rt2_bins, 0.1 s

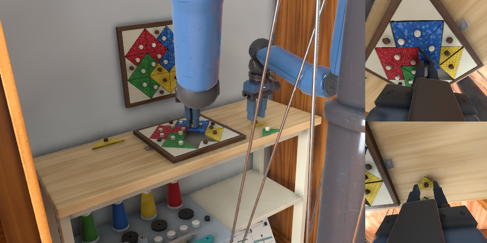R 426 -235 38, 7 1 -100, 4 -100 0, 36. L 492 -23 46, -1 0 -100, -83 -56 0, 13. Base. Camera -442 573 490, 80 -48 -37, -53 -85 -6

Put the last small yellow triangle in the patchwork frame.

0 128 127 128 128 128 128 157 128 128 128 128 128 128 255 128 128 128
